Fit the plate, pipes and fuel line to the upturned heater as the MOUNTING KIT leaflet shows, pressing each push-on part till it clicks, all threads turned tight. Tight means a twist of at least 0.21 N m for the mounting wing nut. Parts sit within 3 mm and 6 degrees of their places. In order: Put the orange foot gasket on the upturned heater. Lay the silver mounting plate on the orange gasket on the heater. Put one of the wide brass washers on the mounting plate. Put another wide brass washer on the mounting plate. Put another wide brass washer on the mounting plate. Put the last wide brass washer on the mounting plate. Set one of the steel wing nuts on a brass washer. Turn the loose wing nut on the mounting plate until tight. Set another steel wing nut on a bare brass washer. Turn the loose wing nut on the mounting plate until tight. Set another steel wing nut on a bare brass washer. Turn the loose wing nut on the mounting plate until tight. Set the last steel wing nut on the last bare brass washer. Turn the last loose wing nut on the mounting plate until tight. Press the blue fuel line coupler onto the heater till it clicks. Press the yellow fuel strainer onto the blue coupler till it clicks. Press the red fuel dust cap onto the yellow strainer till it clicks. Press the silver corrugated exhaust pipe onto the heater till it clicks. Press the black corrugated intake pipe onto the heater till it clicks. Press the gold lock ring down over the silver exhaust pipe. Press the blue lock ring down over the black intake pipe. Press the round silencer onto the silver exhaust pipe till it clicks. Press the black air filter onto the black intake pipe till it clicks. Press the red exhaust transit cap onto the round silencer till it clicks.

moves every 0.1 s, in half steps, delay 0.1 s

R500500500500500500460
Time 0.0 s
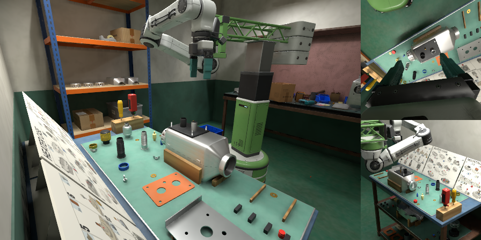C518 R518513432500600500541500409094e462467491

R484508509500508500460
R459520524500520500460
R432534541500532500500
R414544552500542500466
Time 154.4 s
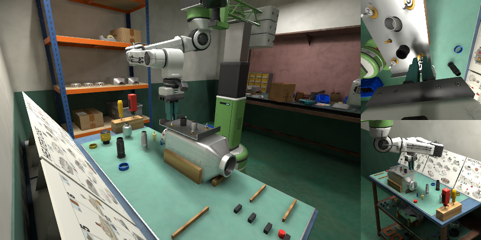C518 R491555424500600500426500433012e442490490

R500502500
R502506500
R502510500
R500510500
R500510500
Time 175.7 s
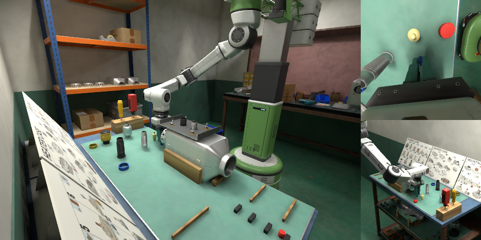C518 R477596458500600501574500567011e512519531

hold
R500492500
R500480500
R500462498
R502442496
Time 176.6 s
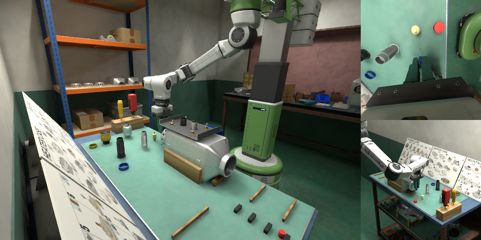C518 R479575456499600500574500567011e507509534

R523386479e472462493
R525386477e469458487
R538404464e457440478
R561436445e454446460
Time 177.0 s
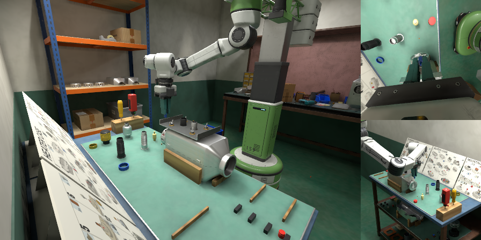C518 R484551452499600500574500567011e500499531

R577468427e451454440
R586488420e455476424
R586498420
R586500422
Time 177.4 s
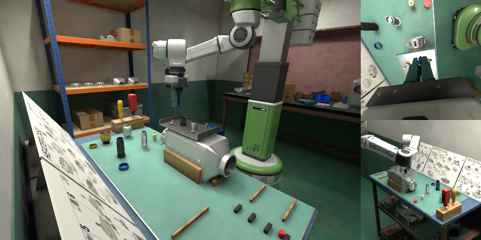C518 R500545436499600501574500567011e491493515

R571506435
R548520456
R525524477
hold
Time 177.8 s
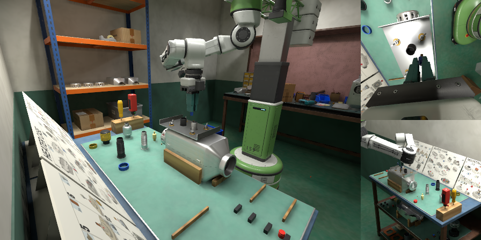C518 R513547425500600501574500567011e489497502

hold
R500500500
hold
hold
R500504502
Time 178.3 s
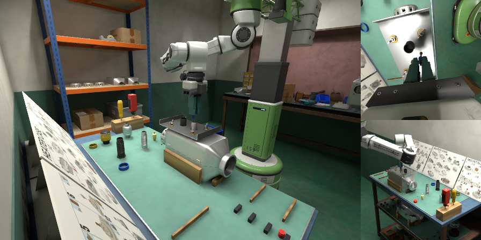C518 R514548424500600501574500567011e489497502

R502508502
R502512500
R500512500
R500512500
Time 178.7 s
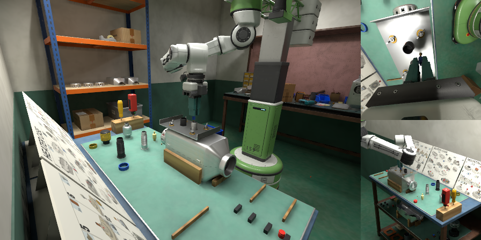C518 R514550424500600501574500567011e489499502

R500510500
R500506500
hold
hold
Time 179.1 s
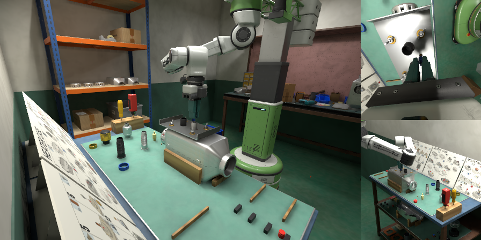C518 R514552424500600501574500567011e490499502

R500510500
R500520500
R500522500
R500516500
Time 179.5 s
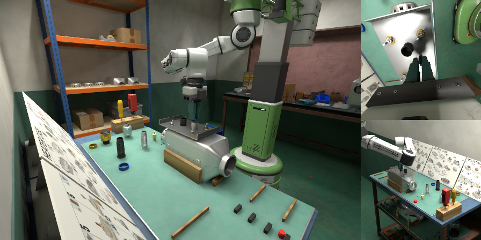C518 R514555424500600501574500567011e490500503

R500520500
R500524500
R500524500
hold
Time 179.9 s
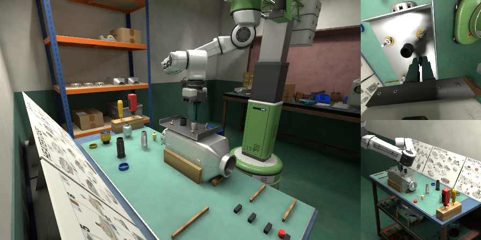C518 R514556424500600500574500567011e490501503

hold
R500514500
R500506500
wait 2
R500506500500500500514
hold
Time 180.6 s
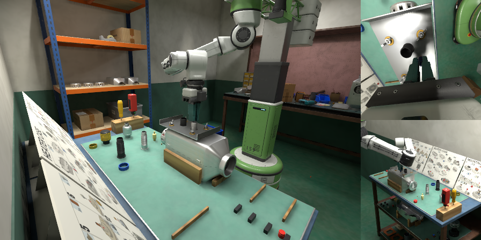C518 R514556424500600500574500567011e490501503

hold
hold
hold
hold
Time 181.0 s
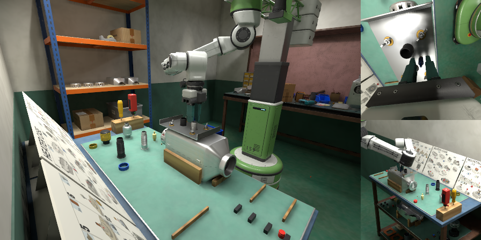C518 R514556424500600500574500567025e490501503

R500492500
R502464500
R496438506
R471440529
R441458557
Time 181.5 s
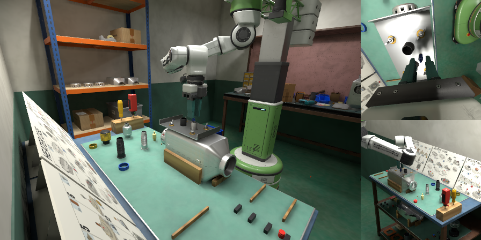C518 R513548425500600500574500567025e489496505

R422478577
R412496584e531486602
R410514586e538494596
R412530586e540500582
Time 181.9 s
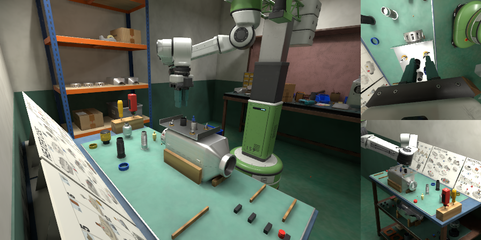C518 R496544441500600500574500567025e495492526

R418550580
R425568573
R435586563
R441596557
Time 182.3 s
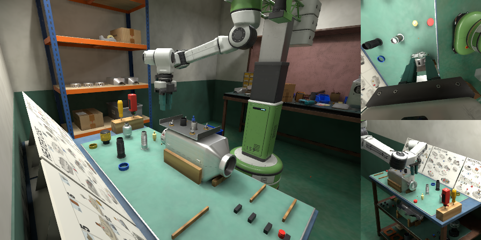C518 R479556458500600500574500567025e503495537

R446600554
R450596548
R464584534
R477564523
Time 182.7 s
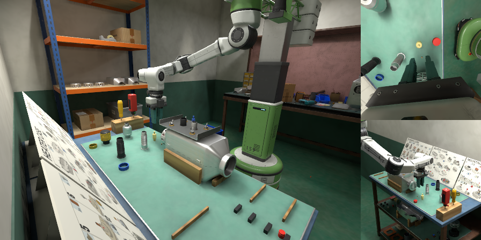C518 R468577468500600500574499567025e507503539

R490534510
R498512502
hold
hold
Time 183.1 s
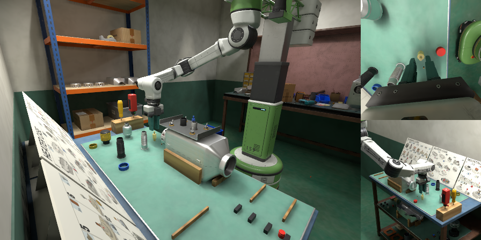C518 R466584470500600500574500567025e508505538

R500524500500502500508
R500548500
R500552500
R500542500
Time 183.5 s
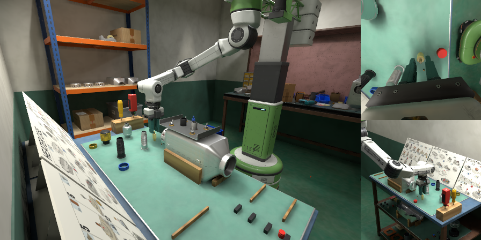C518 R466590470500600500575500567025e509508536

R500524500
R500508500
hold
hold
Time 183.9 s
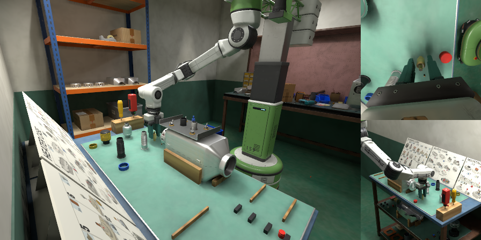C518 R466595471500600500574500567033e509510536

hold
hold
R500498500500500500466
hold
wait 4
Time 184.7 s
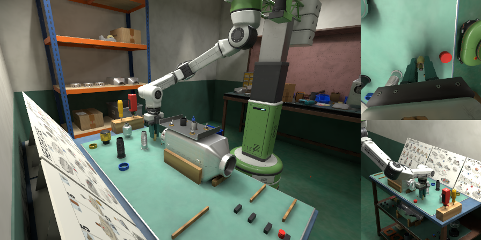C518 R466595471500600500574500567019e509510536

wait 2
R500494500
R500482500
R504462496
R512440491e497480512
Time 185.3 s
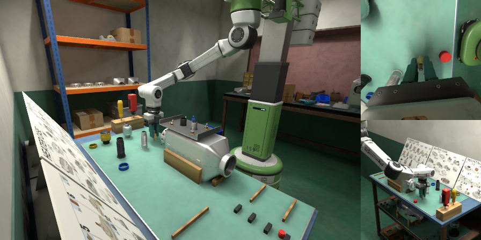C518 R466592470500600500575500567019e509508537

R525424475
R544414458
R556408446
R561404441
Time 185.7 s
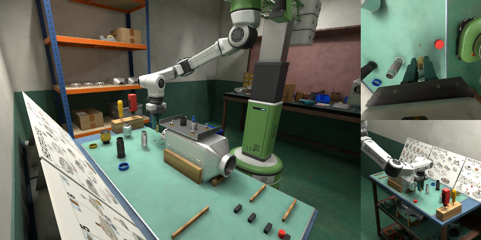C518 R473576464499600500575500567019e506502538

R561404441
R563404441
R561404441
R561404441
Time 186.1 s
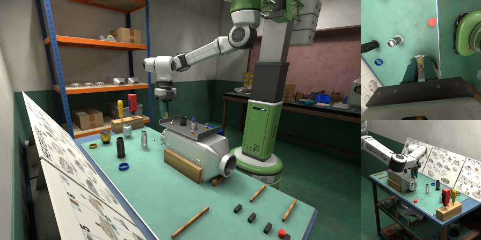C518 R486555451499600500575500567019e499495531

R565412439
R569422433e455462430
R575450425e454458416
R582486420e462482400
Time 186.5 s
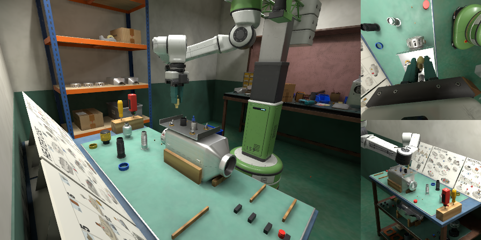C518 R500537438499600500575500567019e489486516

R573518429e478512409
R552534452498498498500e493524440
R527532475
hold
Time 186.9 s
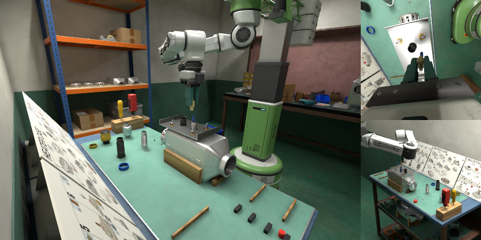C518 R513541425500600500574500567019e486489502

R502504498
R500500500
hold
R500502500
R500506500
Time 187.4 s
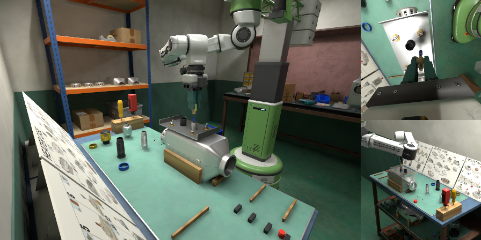C518 R514542424500600500574500567019e486490502

R500510500
R500510500
R500510500
R500512500
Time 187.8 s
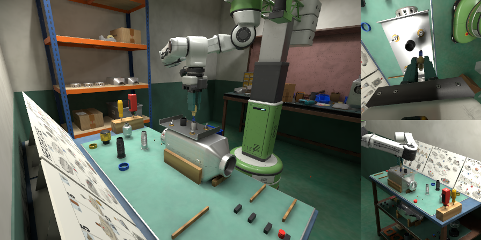C518 R514545424500600500574500567019e487491502

R500510500
hold
hold
R500496500
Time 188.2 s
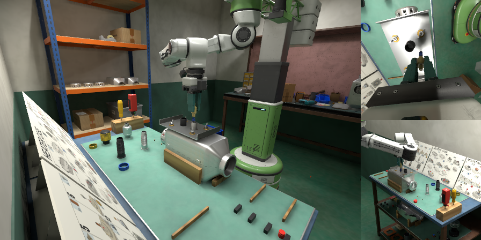C518 R513546424500600500574500567019e487492502

R500486500
R500486500
R500492500
R500494500
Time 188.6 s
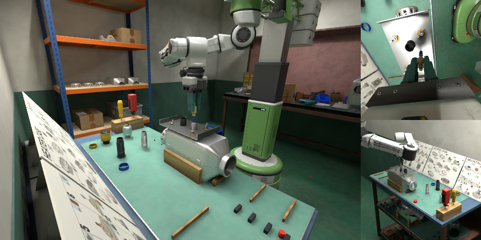C518 R513544424500600500574500567019e487491502

hold
R502502500
R502508500
R500510500
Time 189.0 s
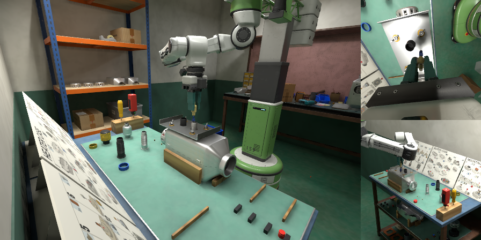C518 R514544424500600500574500567019e487491502

R500510500
R500510500
hold
hold
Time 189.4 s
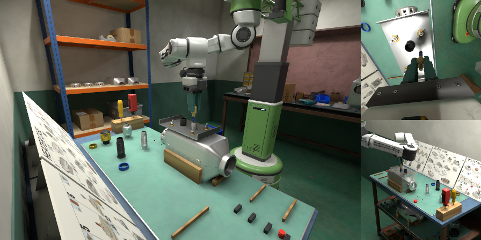C518 R513546424500600500574500567019e487492502

hold
R500508500
R500520500
R502524500
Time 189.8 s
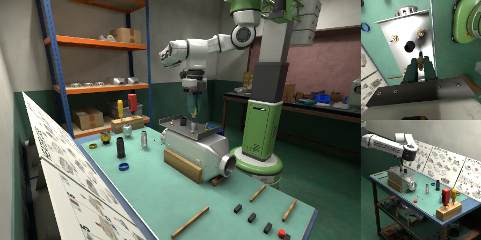C518 R513547424500600500574500567019e487492503

R502524500
R502524500500500500500
R500524500
hold
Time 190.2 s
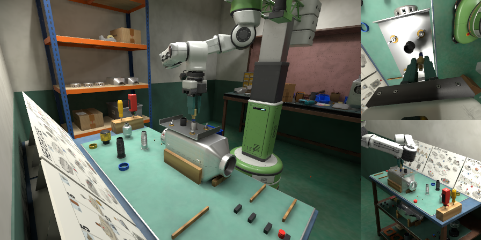C518 R513548424500600500574500567019e487493503

hold
R500514500
R500506500
hold
hold
R500506500500500500514
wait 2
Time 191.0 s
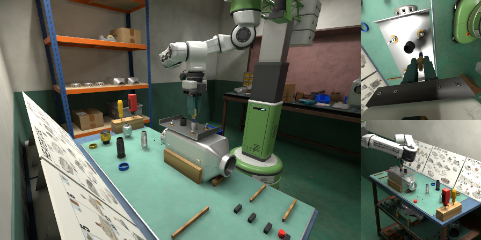C518 R513548424500600500574500567019e487493503

hold
hold
hold
R500492500
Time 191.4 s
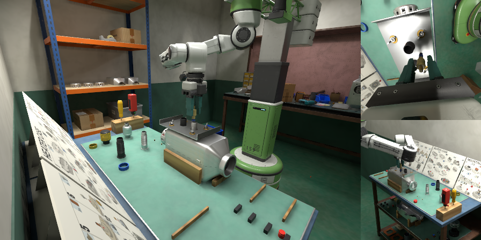C518 R513549424500600500574500567033e487493503

R500466500
R502436500
R502408498
R507402488e481428475
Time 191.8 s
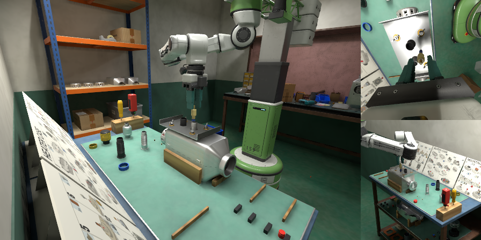C518 R513537424500600500574500567033e485486501

R524446457e483438437
R539504426e490478403
R548546410
R548560408
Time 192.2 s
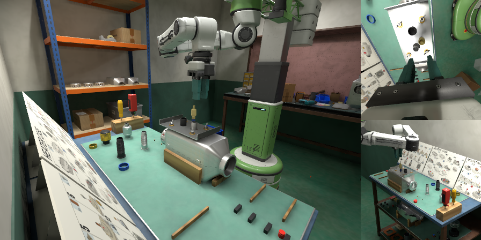C518 R520534411500600500574500567033e483480484

R548566410
R548568410e528554401
R548566410e536556404
R548566410
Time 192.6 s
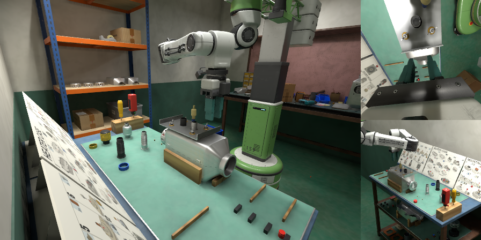C518 R531548391500600501574499567033e489490462

R548566410
R548568410
R548568410
R548568410
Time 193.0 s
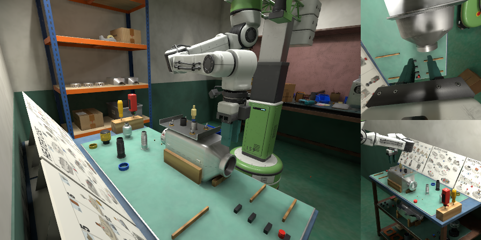C518 R541562372501600501574499567033e499497443

R546566408
R546566410
R546566410
R546568410
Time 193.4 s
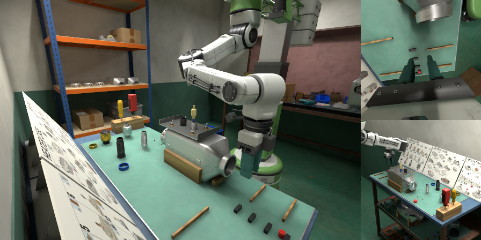C518 R551576353500600501574499567033e515502426

R546566410
R544564416
R533556437
R520548461
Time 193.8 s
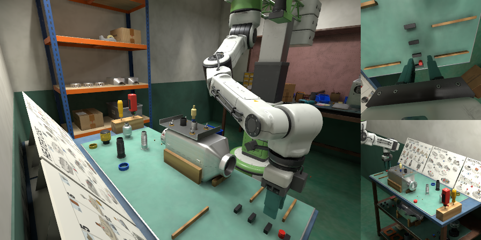C518 R560590337500600501574499567033e537505411

R507528482
R500510494
hold
hold
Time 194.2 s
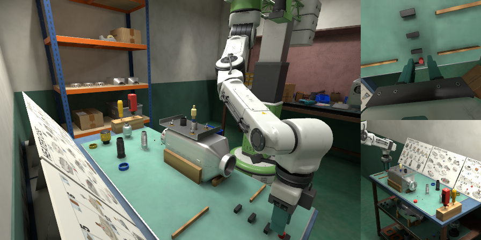C518 R561593334500600500574500567033e542506409

R500510500500502500493
R500522500
R500526500
R500522500
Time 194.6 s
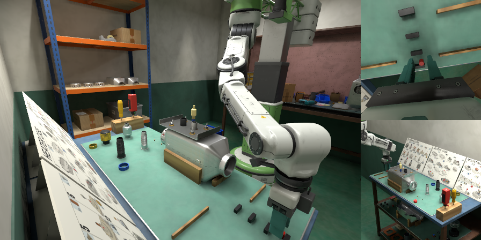C518 R561597334500600500574499567029e545507409

R500512502
hold
hold
R500500500
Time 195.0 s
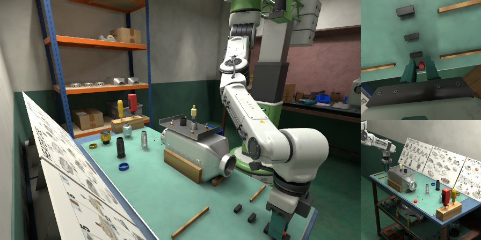C518 R561599334500600500574500567026e546508409

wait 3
R500498500500500500473
hold
hold
R500500500
hold
hold
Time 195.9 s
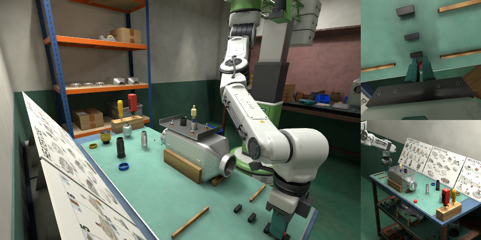C518 R561599334500600500574500567013e546508409

hold
hold
R498484504
R493456514
R483434531
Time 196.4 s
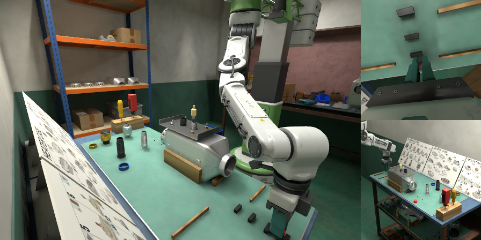C518 R560595335500600500575500567012e541507410

R469428557
R461426572
R456424582
R456420584
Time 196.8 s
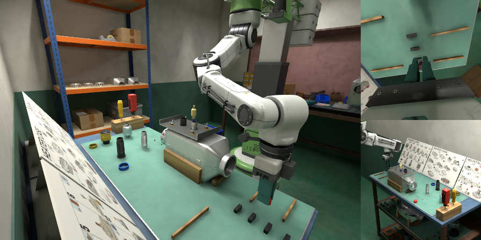C518 R553579349500600499574501567012e519503423

R456418586
R456418586
R456420586502498500500
R454418584e438472577
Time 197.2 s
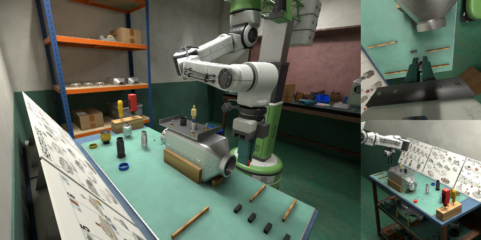C518 R543562367500600499574501567012e502496438

R456418584
R456418584
R456420586
R454422588
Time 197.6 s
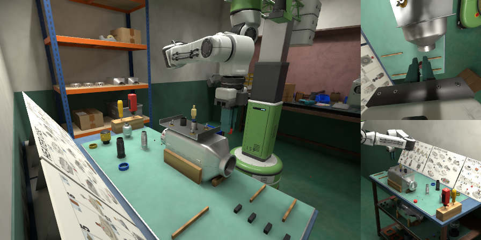C518 R534545385500600499574501567012e491489455

R450430592
R448444596
R445460602
R445474606
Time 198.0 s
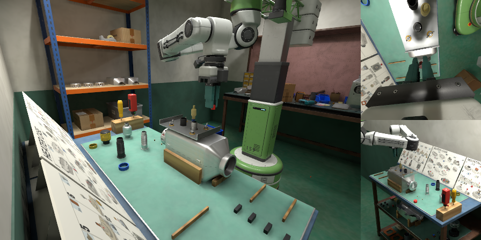C518 R523533405500600499574501567012e484483477

R443488608
R450502596
R465518568
R480524537
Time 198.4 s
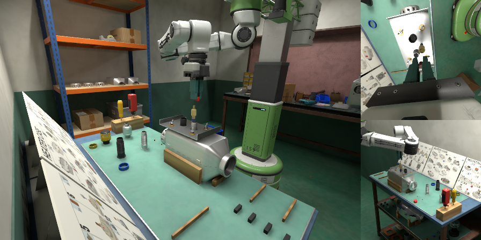C518 R513533424500600500574500567012e485483501

R491516516
hold
hold
hold
R500504498e502510498
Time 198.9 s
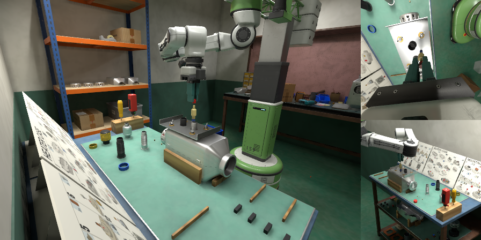C518 R512535426500600500574500567012e485484504

R500508498
R500510500
R500510500
R500512500
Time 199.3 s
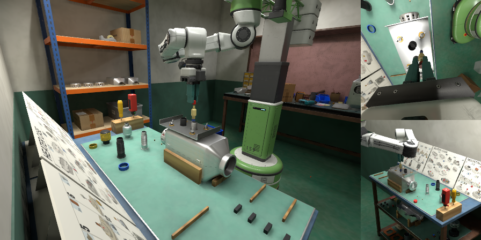C518 R512537426500600500574500567012e486486504

R500512500
hold
R500502500
hold
